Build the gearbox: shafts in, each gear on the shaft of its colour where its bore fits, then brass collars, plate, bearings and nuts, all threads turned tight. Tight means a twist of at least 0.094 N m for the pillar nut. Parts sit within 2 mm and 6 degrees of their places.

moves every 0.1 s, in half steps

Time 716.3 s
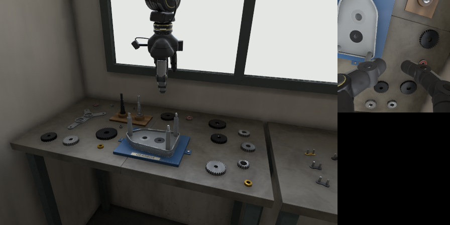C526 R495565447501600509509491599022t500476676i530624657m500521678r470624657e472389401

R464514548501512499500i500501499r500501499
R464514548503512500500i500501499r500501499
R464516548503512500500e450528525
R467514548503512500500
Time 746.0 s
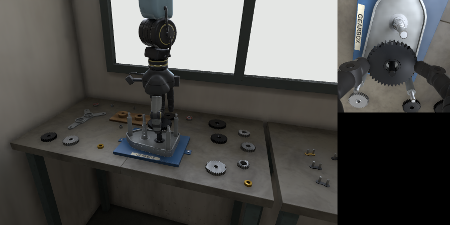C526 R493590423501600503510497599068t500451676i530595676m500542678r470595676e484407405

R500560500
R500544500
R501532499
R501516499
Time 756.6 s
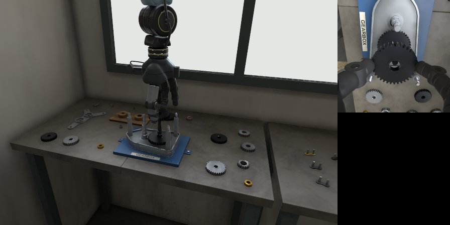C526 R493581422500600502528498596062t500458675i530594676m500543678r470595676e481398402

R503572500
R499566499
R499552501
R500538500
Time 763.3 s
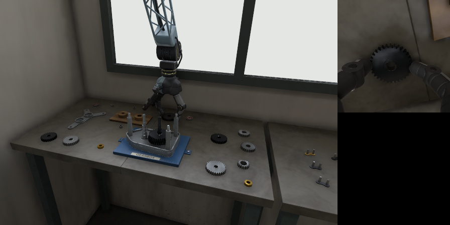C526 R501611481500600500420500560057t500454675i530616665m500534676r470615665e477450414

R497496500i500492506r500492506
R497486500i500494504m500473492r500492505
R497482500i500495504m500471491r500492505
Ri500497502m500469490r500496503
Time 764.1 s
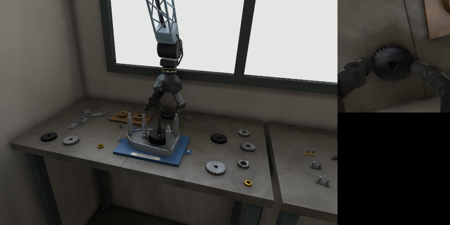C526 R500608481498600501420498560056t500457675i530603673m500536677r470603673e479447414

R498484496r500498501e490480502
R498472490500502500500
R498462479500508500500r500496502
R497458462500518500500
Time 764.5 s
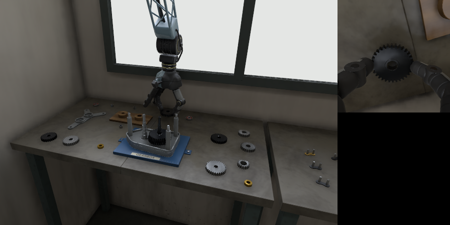C526 R500603478498600502422498563056t500457676i530606672m500536677r470600675e478441414

R495446441499536499500
R491436424499550499500r500498501
R488428413500556500500
R489428408499558501500
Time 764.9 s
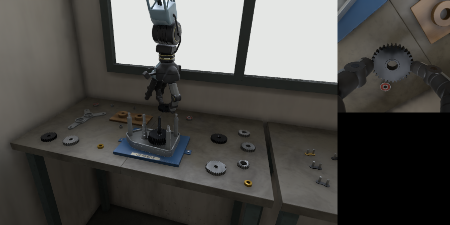C526 R498590463499600503448497585056t500457676i530606672m500536677r470598675e476422412

R490428407499560501500
R490430407497560500500
R489434406497560500500
R489442403497558500500
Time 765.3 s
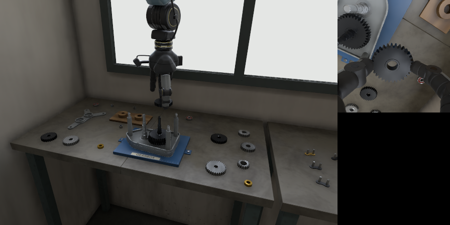C526 R496577444500600503488497599056t500457676i530606672m500536677r470597676e474402407

R488468397499558501500
R488494397499556501500
R492512414497546500500
R493516439497534500500
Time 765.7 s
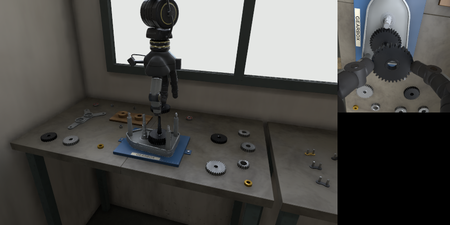C526 R494576425501600502524497597056t500457676i530606671m500536677r470597676e477394402

R494512468499518501500
R498504487499506501500
hold
R499498501
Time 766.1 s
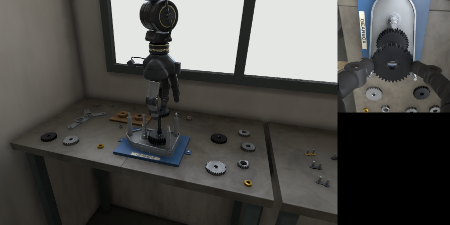C526 R494577422500600502529498596056t500457676i530606671m500536677r470597676e479394401

hold
hold
R501518499
R500538500
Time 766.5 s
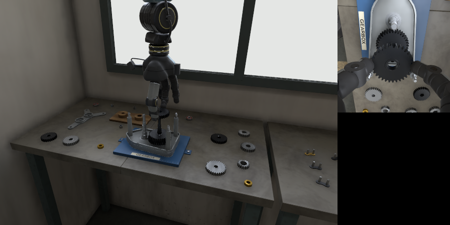C526 R493579422500600501529499596056t500457676i530606671m500536677r470597676e479395402

R500560500
R503564503
R501558499
R500542500
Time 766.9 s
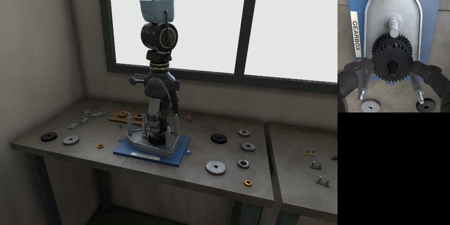C526 R494592423500600501529499596056t500457676i530606671m500536677r470597676e483407405

R499532499
R500524500
R501514499
hold
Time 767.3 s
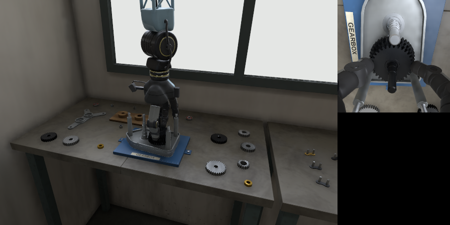C526 R494596423500600501529499596056t500457676i530606671m500536677r470597676e484412406

hold
R500500500t500516497m500476493r500499500
R500500500t500505499i500501500m500492498r500499500
Rt500499500m500500501r500501500
Rm500501500r500501500
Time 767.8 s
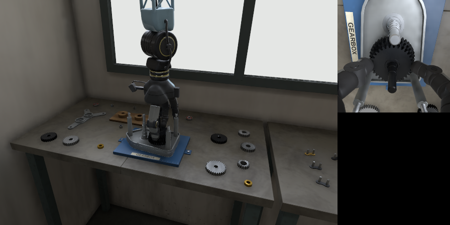C526 R494596423500600502529498596058t500456676i530606672m500537678r470597676e484412406

Rt500499500i500501500
Ri500498502m500500499
Rt500497500i500498501m500502500
Rt500496500i500499501m500503500
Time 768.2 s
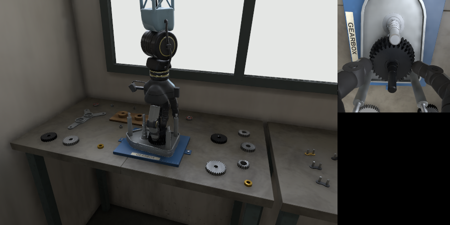C526 R494596423500600502529498596061t500454676i530606672m500539678r470598676e484412406

Rm500503500
Rt500499500i500508495m500504500r500509495
R500494500t500502500i500512492m500502500r500515491
R500472500t500503500i500509493r500516490
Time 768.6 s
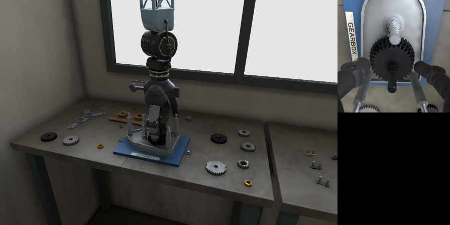C526 R494596423500600502529498596068t500452676i530611668m500543678r470604672e484412406

R501444499i500507495r500514490
R507416501i500505496r500513490
R519404503i500507495r500511491
R550422511i500505496e488438478
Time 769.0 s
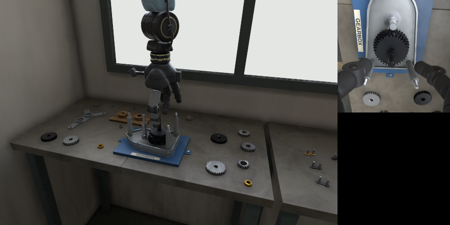C526 R495581423501600502529498596065t500454676i530616664m500543678r470621660e481398402

R580458516i500505496e509476484
R600500521i500506494e534518493
R604530522r500501499e550546499
R601548520i500504496e554564503
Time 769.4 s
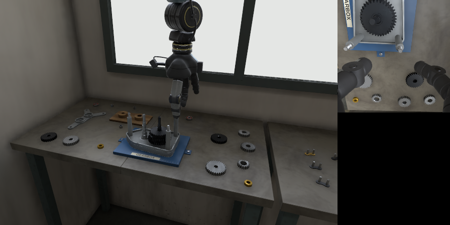C526 R513578427500600501529499596065t500454676i530620661m500543678r470624657e487399400

R596558520
R594564518i500505496
R593564520i500505496
R591564519i500505496
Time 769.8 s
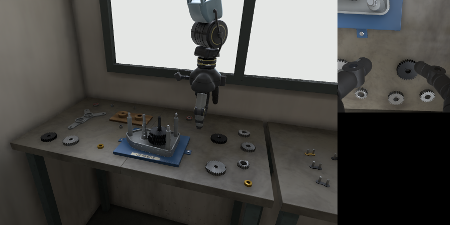C526 R533590431500600501529499596065t500454676i530623659m500543678r470624657e497415401

R586560516i500502498
R569550514
R553536510
R527518506
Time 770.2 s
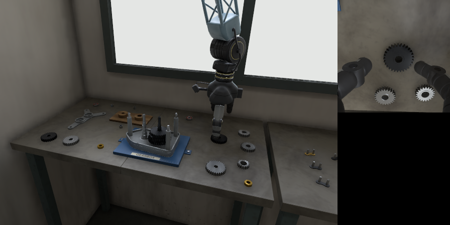C526 R546600434500600501529499596065t500454676i530625657m500543678r470624657e504429400

R510506501
hold
hold
R500518506
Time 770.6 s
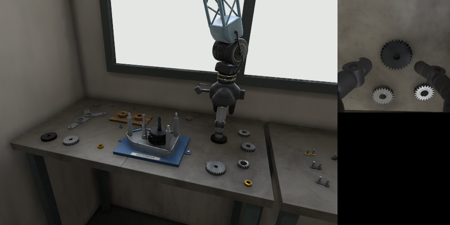C526 R549602434500600501529498596065t500454676i530625657m500543678r470624657e505430399

R502534510
R500544508
R502540504
R500538500
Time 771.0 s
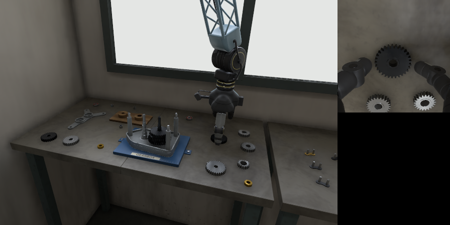C526 R549609436500600501529499596065t500454676i530625657m500543678r470624657e505438400

R500534500
R500526500
Rt500504501m500498501
Rt500505501m500496501
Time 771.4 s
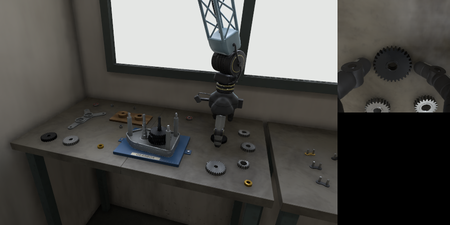C526 R549611436500600500529500596066t500453675i530625657m500541677r470624657e505441401

hold
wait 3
Rt500504500i500499501m500495500r500499501
Rt500512499i500494505m500483498r500495505
Rt500520497i500493506m500472494r500493506
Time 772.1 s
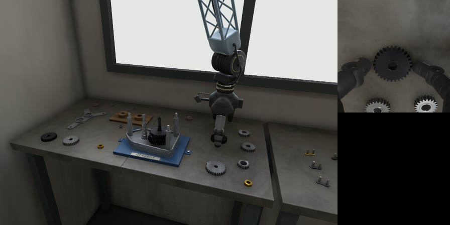C526 R549611436500600500529500596059t500453675i530622659m500536676r470623659e505441401

Rt500523496i500493506m500470492r500493506
R500518500t500524496i500492506m500475493r500492506
R499506501t500524496i500492506r500492506
R500496503t500524496i500492506r500492506e508486494
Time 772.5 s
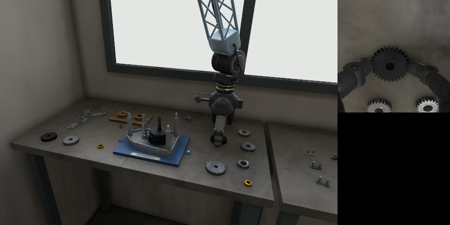C526 R549611436500600499529501596051t500457675i530613666m500531676r470613666e504441401

R500486503i500492505r500492505e503480497
R500482500i500492505m500473491r500492505
Rt500520496i500492505m500471490r500493504
Ri500492504r500492504
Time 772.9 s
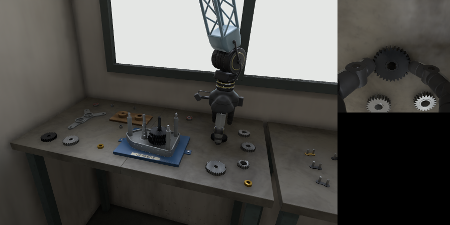C526 R549609436500600501529498596050t500459675i530604672m500533677r470604672e505438401

R500498500
Ri500496502r500494503
Ri500495502r500494503
hold
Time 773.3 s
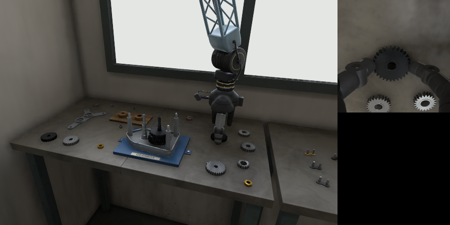C526 R549608436500600502529498596050t500459675i530599675m500533677r470598675e505438400

R499490499
R496476499
R487464496
R477458495
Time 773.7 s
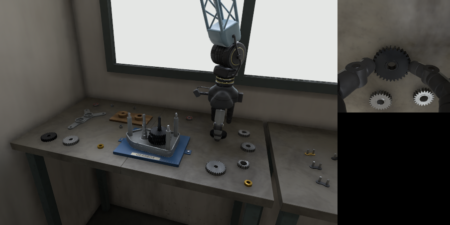C526 R547604435500600502529498596050t500459675i530595676m500533677r470595676e504433400

R461448492
R444432487
R428418483
R424412482
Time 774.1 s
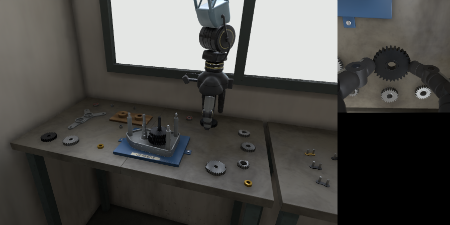C526 R535590433501600502529498596050t500459675i530595676m500533677r470595676e499418400

R421414482
R419420482
R411434478
R400458476
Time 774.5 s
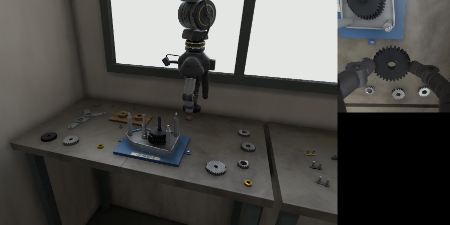C526 R518575429501600502529497596050t500459675i530595676m500533677r470595676e489399399

R396486475
R393506475
R401516478
R423516481
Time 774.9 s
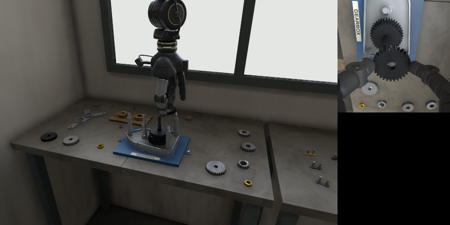C526 R498576424501600502529498596050t500459675i530595676m500533677r470595676e480394400

R451510488
hold
hold
hold
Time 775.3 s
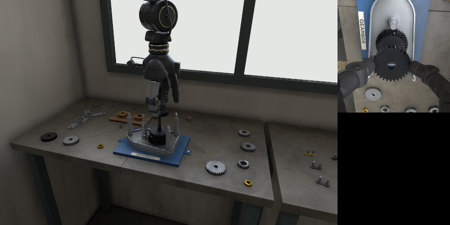C526 R494577423501600502529498596050t500459675i530595676m500533677r470595676e478395402

R500516500501500501500t500519496m500470489
R499534499
R500550497
R501552501
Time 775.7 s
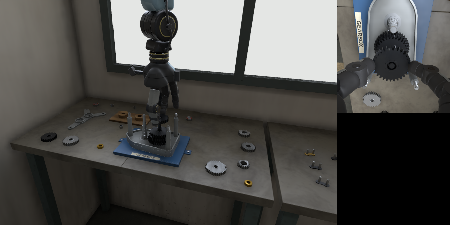C526 R493585423500600502529498596050t500459675i530595676m500533677r470595676e482400403

R500546500
R500534500503500500500
R500526500
R500522497
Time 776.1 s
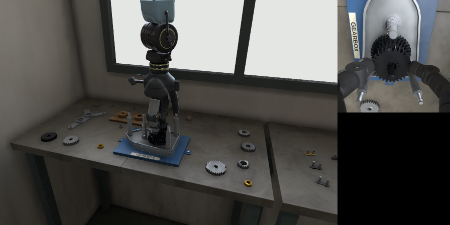C526 R494591423500600503529497596050t500459675i530595676m500532677r470595676e485407404

R500518497m500472490
Rm500471489
hold
hold
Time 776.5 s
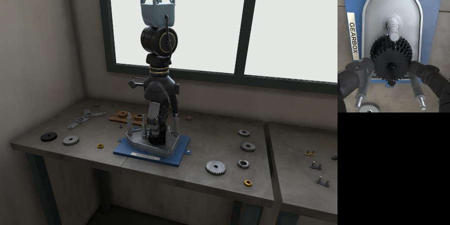C526 R494593423500600503529497596050t500459676i530595676m500532677r470595676e486409404

hold
R500500500t500514498i500501500m500475492r500501499
Rt500499505i500509496m500494502r500509495
Rt500475507i500519489m500521507r500517491
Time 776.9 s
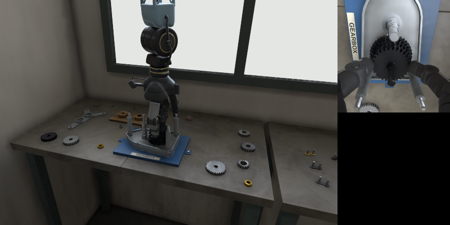C526 R494593423500600503529497596053t500456678i530600674m500532678r470599674e486409404

Rt500458502i500520488m500548504r500523486
Rt500455497i500518488m500555499r500516489
Rt500467494i500514489r500514490
Rt500483495m500520495r500509492
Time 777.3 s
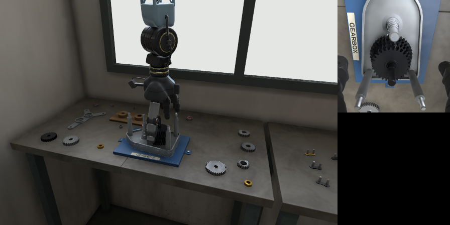C526 R493593423500600503529497596150t500412678i530621660m500586680r470620661e486409404

Rt500492497m500507497
Ri500505496
R500496500
R500490500i500504496
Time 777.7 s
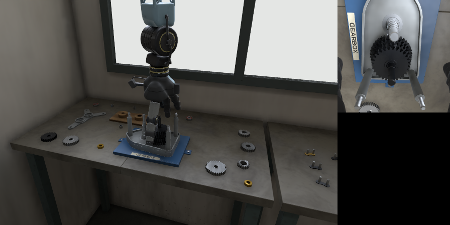C526 R493593423500600503529497596152t500407676i530625657m500590678r470624657e486409404

R501482499t500503500i500501499m500497500
R506476497t500507500m500493500
R513470495500498500500t500510500m500490500
R517466494500494500500t500511500m500490500
